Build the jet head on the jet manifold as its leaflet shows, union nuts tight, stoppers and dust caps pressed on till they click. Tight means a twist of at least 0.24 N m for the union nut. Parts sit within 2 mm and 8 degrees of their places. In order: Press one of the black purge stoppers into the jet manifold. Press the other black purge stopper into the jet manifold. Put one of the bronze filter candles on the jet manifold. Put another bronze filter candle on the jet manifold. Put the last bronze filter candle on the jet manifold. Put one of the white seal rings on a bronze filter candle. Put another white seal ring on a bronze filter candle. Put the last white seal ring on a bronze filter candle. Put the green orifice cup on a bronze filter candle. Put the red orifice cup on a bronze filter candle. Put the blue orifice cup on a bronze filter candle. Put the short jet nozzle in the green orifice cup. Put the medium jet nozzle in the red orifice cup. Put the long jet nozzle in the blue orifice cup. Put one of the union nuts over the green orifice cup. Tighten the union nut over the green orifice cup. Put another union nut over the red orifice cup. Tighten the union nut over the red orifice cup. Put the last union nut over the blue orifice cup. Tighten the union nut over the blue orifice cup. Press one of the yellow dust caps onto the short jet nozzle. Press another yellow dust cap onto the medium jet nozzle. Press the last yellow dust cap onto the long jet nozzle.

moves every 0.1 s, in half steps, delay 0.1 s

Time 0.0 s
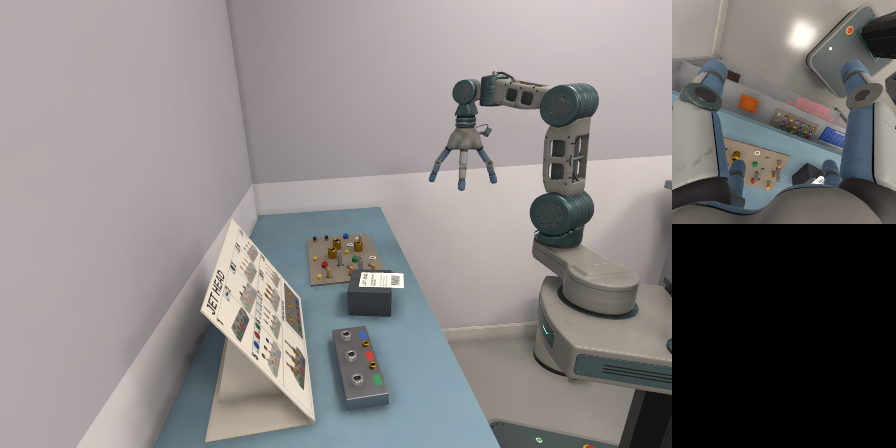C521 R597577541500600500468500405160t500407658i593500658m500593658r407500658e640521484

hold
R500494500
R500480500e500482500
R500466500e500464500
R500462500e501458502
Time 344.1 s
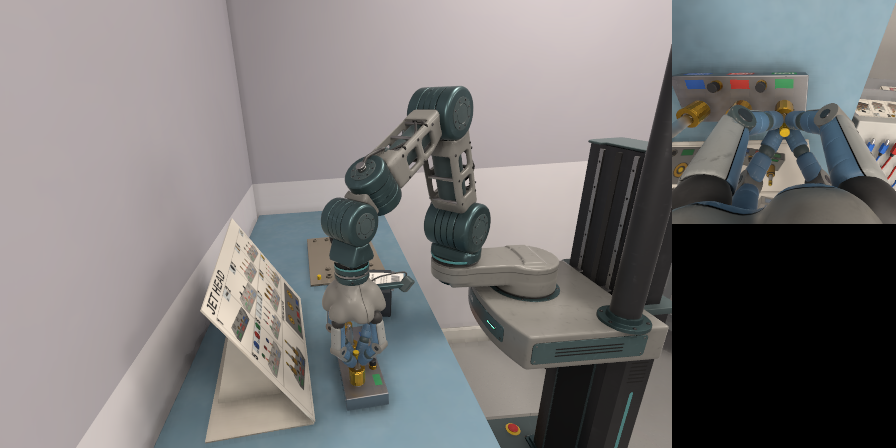C521 R503618390500600500439500421012t500485658i516500656m500516658r485500657e549517433

Rt500496500i503500501m500504500
hold
hold
R500488500
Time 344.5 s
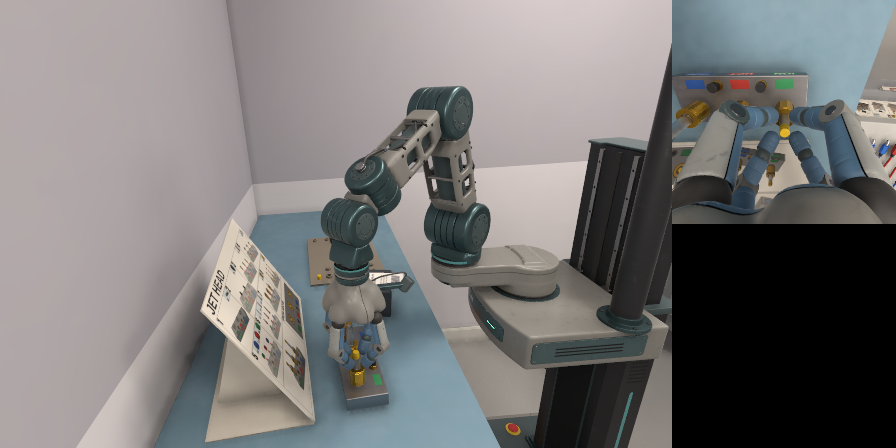C521 R503618390500600500439500421025t500478658i522500658m500522658r478500657e549517433

R500474500
R500458500
R500450503
R500452516
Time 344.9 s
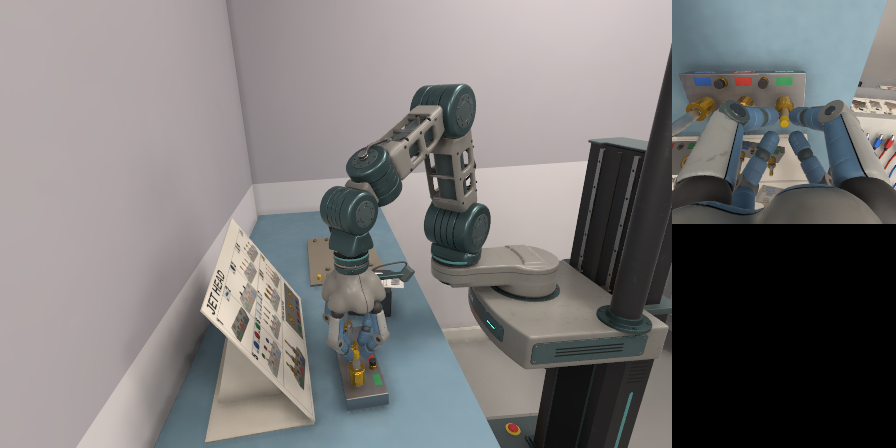C521 R503611390500600500439500421025t500478658i522500658m500522658r478500657e550516434

R500462531
R498470562
R500478589
R502486609
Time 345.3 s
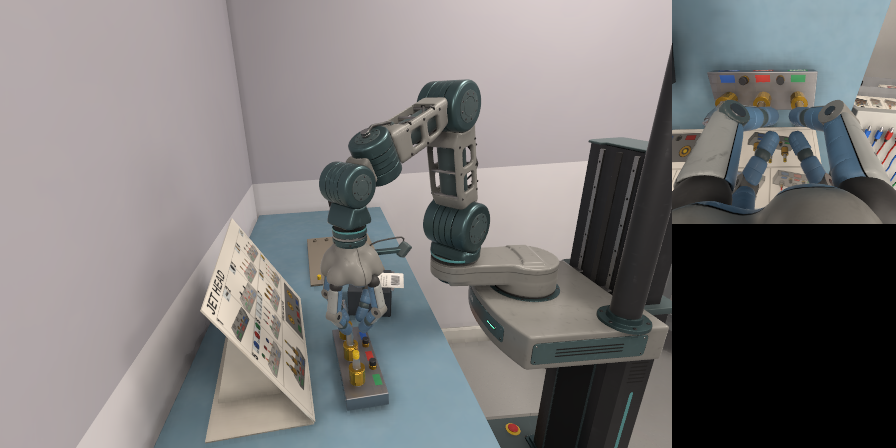C521 R502604400500600500439500421025t500478658i522500658m500522658r478500657e555514441

R501492615
R498496615
R498498615
R500498616
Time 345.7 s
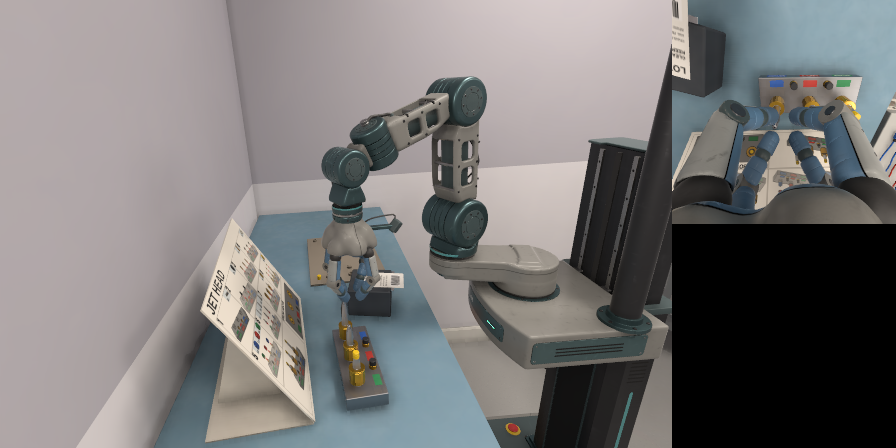C521 R502602424500600499439499421025t500478658i522500658m500522658r478500657e562513454

R501500615
R501500615
R498500615
R498500615
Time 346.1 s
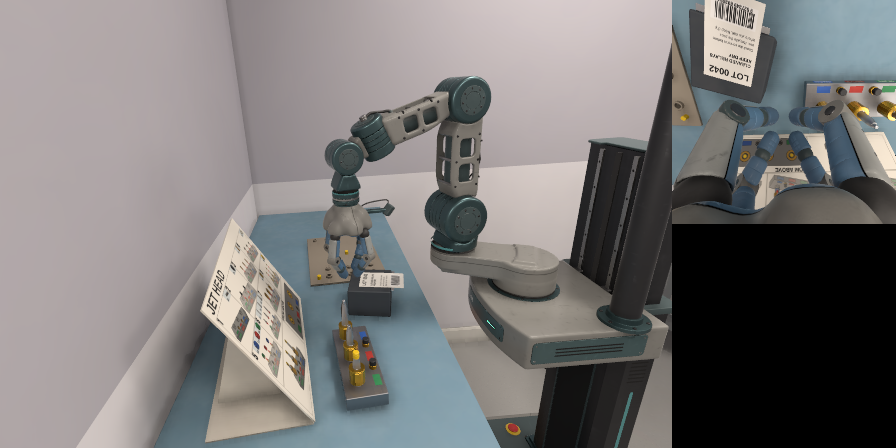C521 R502602448500600499439499421025t500478658i522500658m500522658r478500657e568513464

R500500613
R501500615
R500500616e501500538
R500500616
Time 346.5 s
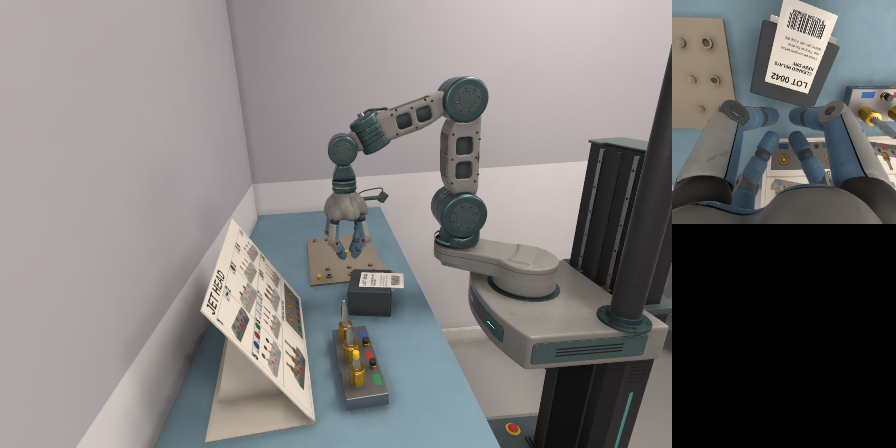C521 R502602473500600499439500421025t500478658i522500658m500522658r478500657e570513471

R500500616
R500500613501502502500
R500500613
R500502616
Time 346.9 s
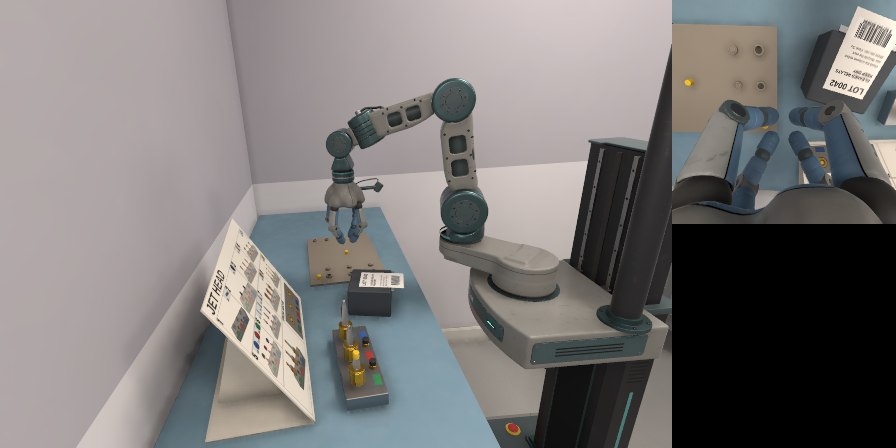C521 R502602497500600499438499421025t500478658i522500658m500522658r478500657e568513479

R498504615
R500506613
R500512613
R500522611
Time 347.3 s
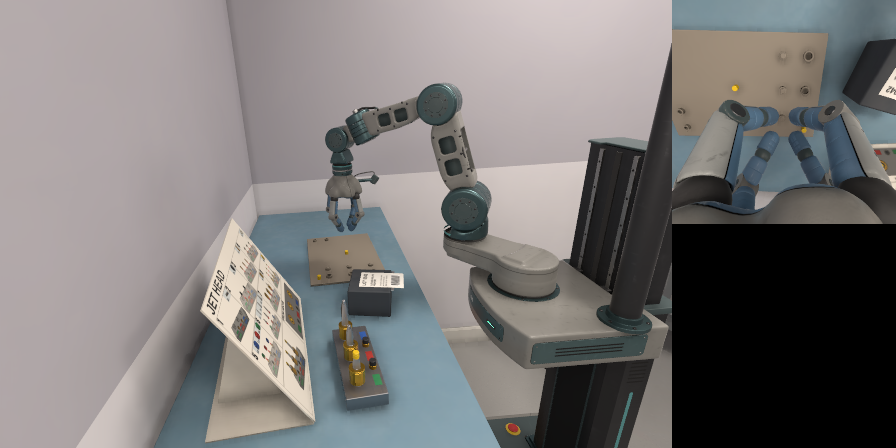C521 R502603522500600499438499421025t500478658i522500658m500522658r478500657e563516489

R499530603
R499540582
R500546558
R498542531
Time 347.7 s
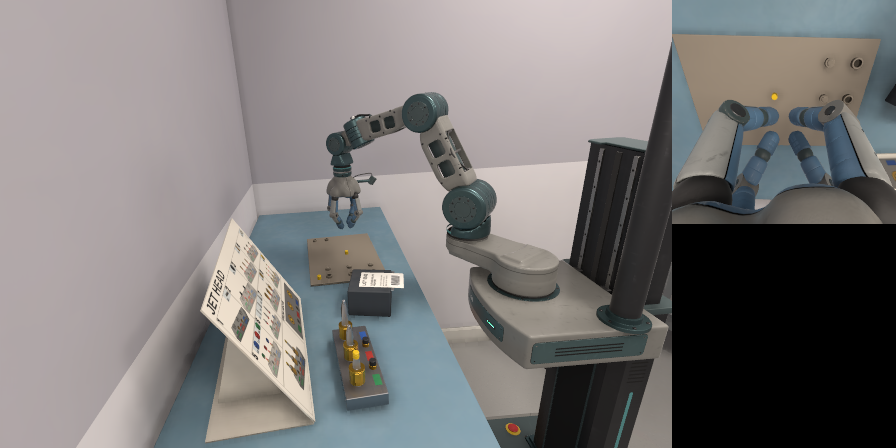C521 R502610542500600499438499421025t500478658i522500658m500522658r478500657e557521501

R498532513
hold
R500504500
R499500498
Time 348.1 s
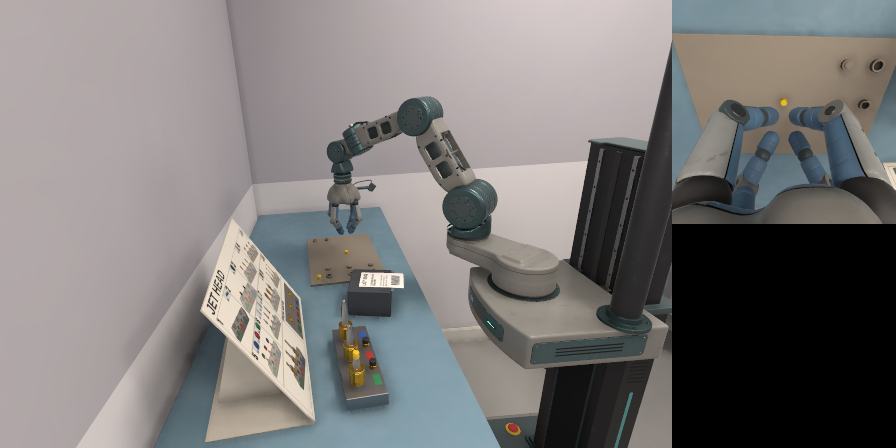C521 R502616545500600500438499421025t500478658i522500658m500522658r478500657e555524504

hold
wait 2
R500524500
R500548500
R500566500
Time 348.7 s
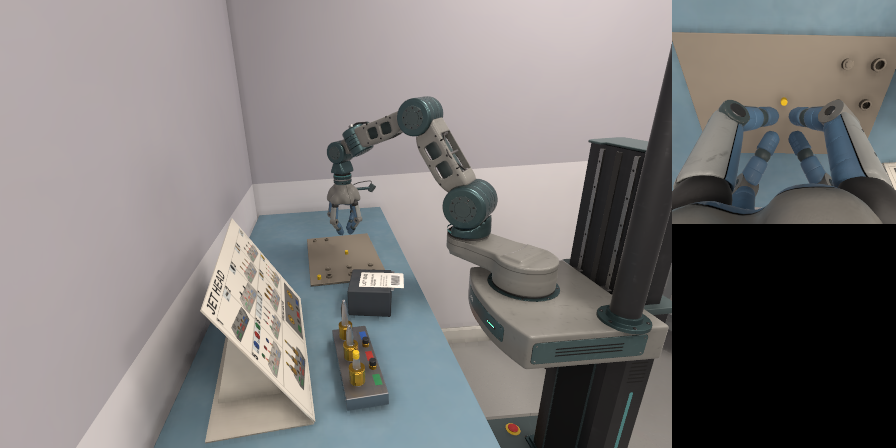C521 R501617545500600500438500421025t500478658i522500658m500522658r478500657e554524504

R500568500
R500560500
R500546500
R500532500
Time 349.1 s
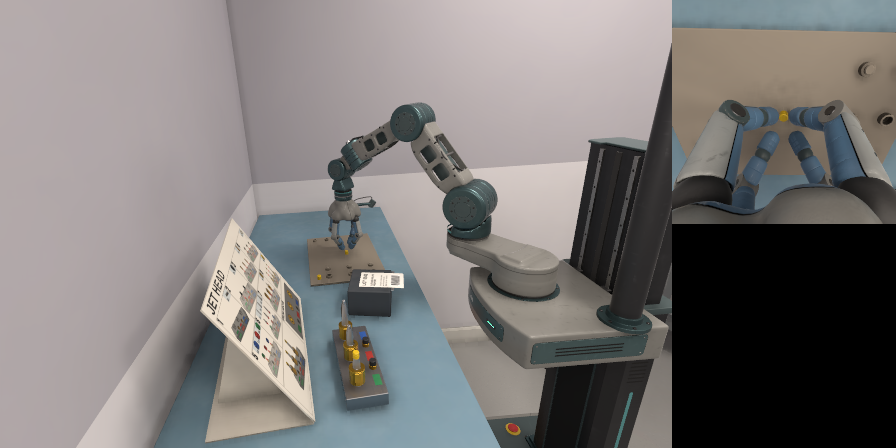C521 R501631545500600500438500421025t500478658i522500658m500522658r478500657e550528508

R502522499
hold
R500502500
hold
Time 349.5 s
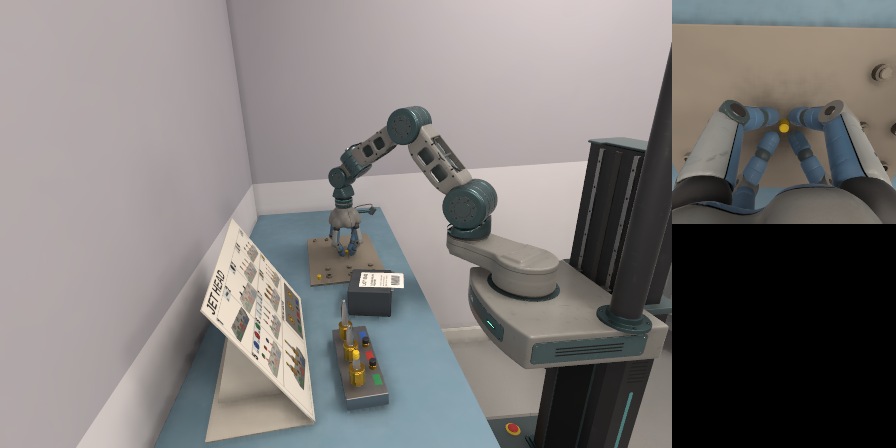C521 R501636545500600500438500421024t500478658i522500658m500522658r478500657e549530509

hold
Rt500505500i495500500m500495500r505500500
hold
Rt500505500i495500500m500495500r505500500
Rt500506500i495500500m500494500r505500500
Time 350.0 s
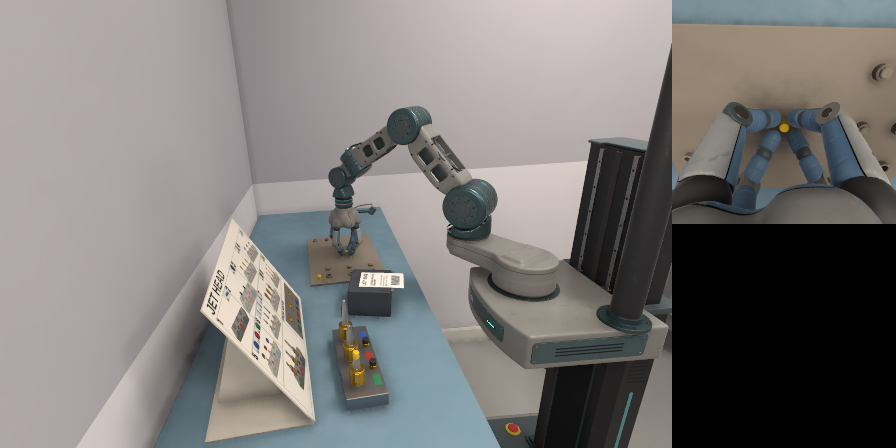C521 R501636545500600500438500421017t500482658i518500658m500518658r482500657e549530509

Rt500505500i495500500m500495500r505500500
Rt500506500i495500500m500494500r505500500
Rt500501500m500499500r505500500
Rt500504498i495500497m500494497r504500498
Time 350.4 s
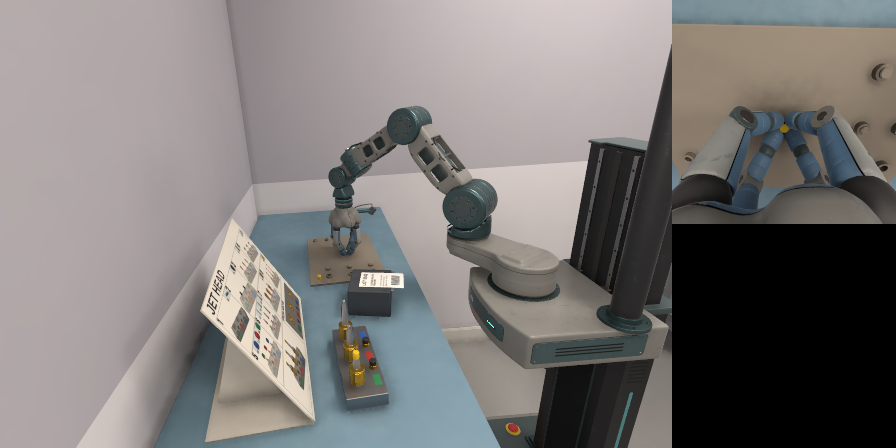C521 R501636545500600500438500421009t500487659i514500658m500515659r486500658e549530509

Rt500507495i489500493m500489493r510500494
Rt500511493i484500490m500483490r515500490
Rr515500491
R500498500t500510495i485500492r514500492
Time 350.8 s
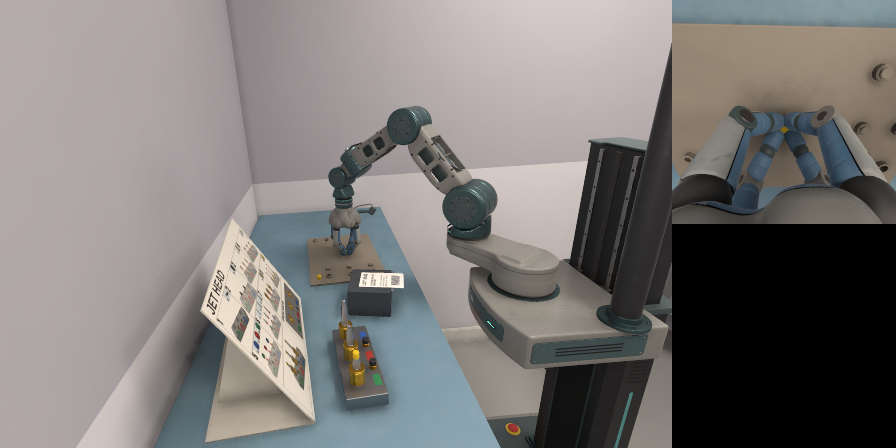C521 R501636545500600500438500421007t500488657i513500657m500513657r487500657e549530509

R500482500
R500460497
R501432489
R500414479
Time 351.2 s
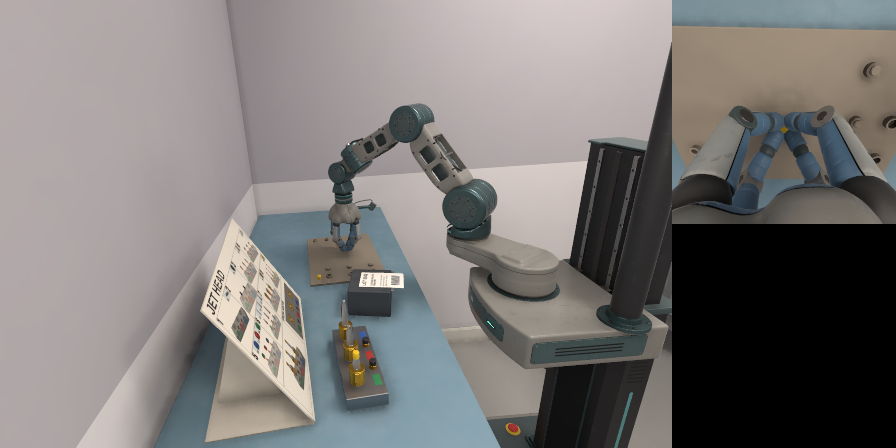C521 R501630545499600500438500421007t500488657i513500657m500513657r487500657e550528508

R497406460
R497408442e535468454
R496422422e535470449
R498438409e531472447
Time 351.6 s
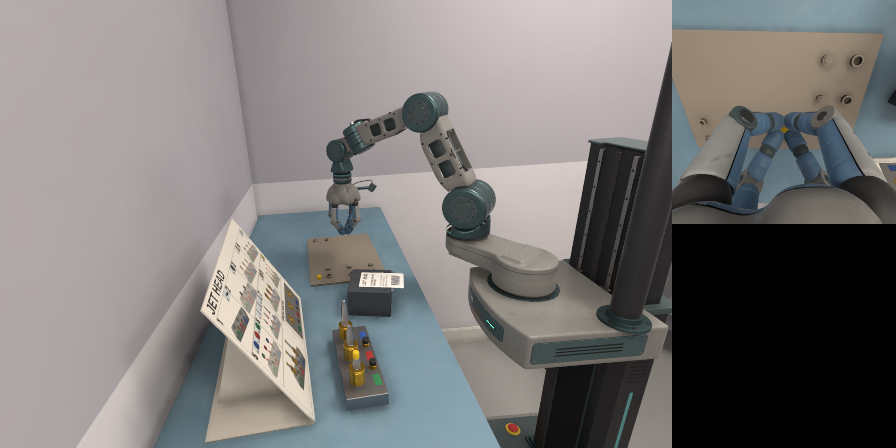C521 R501611535499600500438500421007t500488657i513500657m500513657r487500657e557521499

R497456395
R496472388
R496484388
R496492385
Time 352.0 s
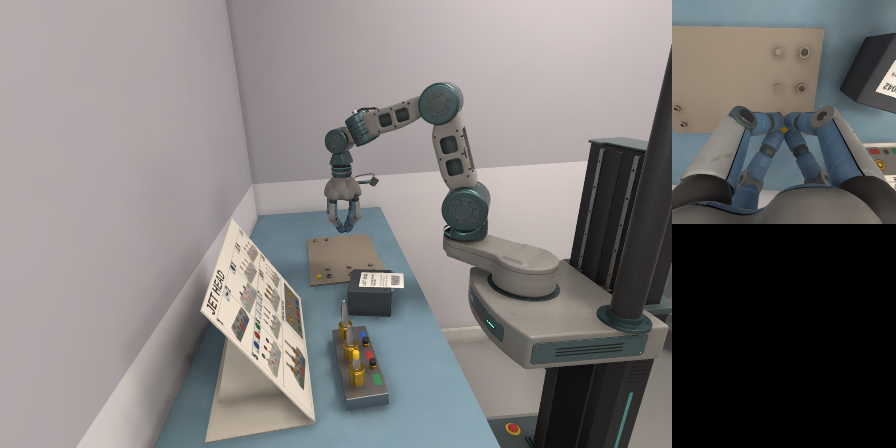C521 R501603513499600501438500421007t500488657i513500657m500513657r487500657e564515487

R496498385
R496500385
R496500385
R496500385
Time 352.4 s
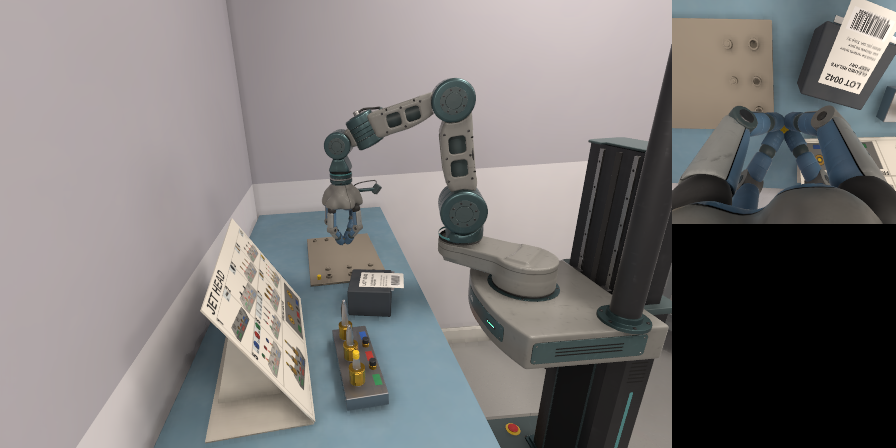C521 R500602489499600500438500421006t500488657i513500657m500513657r487500657e567513478

R496500388
R496500388
R496500385
R496500385
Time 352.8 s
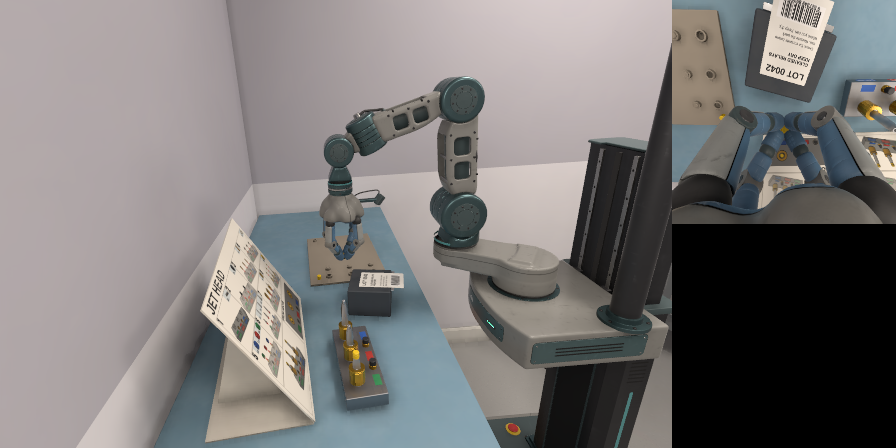C521 R499602464499600500438500421006t500488657i513500657m500513657r487500657e568513470

R497500386
R496500388
R495500386
R495502386500498500500
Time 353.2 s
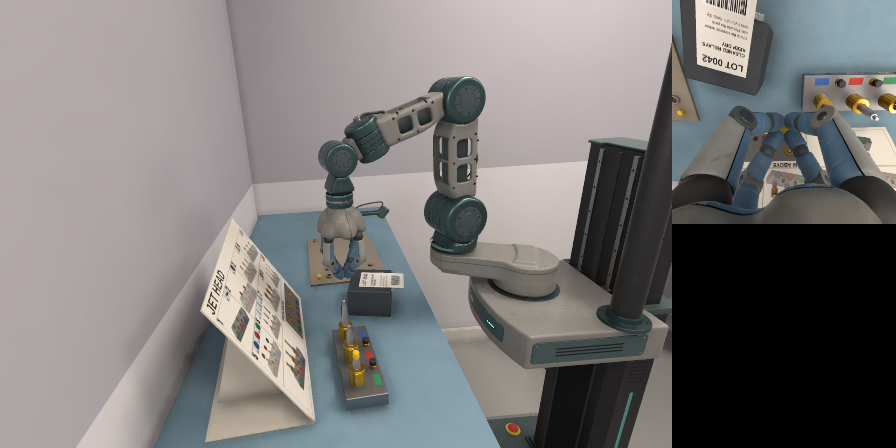C521 R498602440500600500438500421006t500488657i513500657m500513657r487500657e564513462

R496504388
R498506393e469504458
R498506418
R497508442
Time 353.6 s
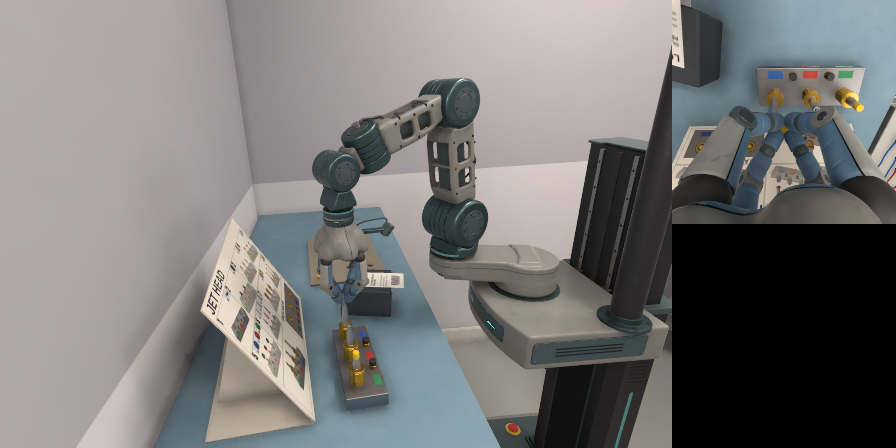C521 R498603417500600501439501421006t500488657i513500657m500513657r487500657e558513452

R498510454
R499512462
R499508474
R499506490
